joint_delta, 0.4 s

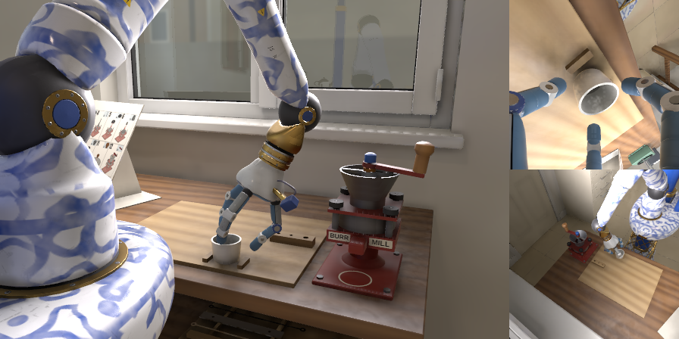R joints 10 39 -14 114 33 55 -164, 403 -50 60, -20 41 -89, -39 80 46, 70, tips 0 -43 147, 37 21 147, -37 21 147. Torso joints 531. Camera -244 -387 352, 89 41 -23, 42 -91 0

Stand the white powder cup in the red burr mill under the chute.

R548513567511475453524499t500500500i500500500m500500500 T501
